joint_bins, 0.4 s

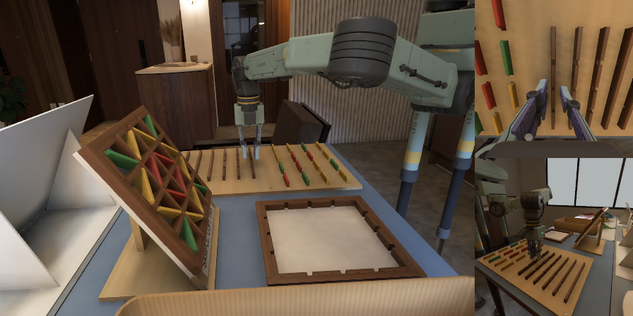R joints -20 108 93 107 74 82 23, 627 -266 40, 0 0 -100, 95 -31 0, 22. Torso joints 590. Base. Camera 915 489 354, -28 -88 -38, -94 33 -5

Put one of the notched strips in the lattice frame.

129 124 133 130 133 124 126 0 128 128 128 128
